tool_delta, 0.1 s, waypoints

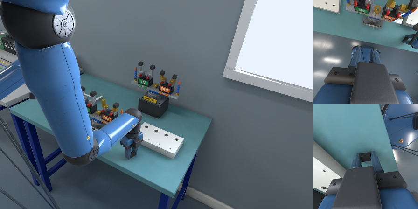R -48 765 722, 0 100 0, -72 0 -70, 32. L -356 525 769, 15 94 31, 90 1 -44, 30. Base. Camera 779, 5 55 84, 100 -10 0

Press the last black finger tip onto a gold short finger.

R500500500500500499479 L500500499 B500500500
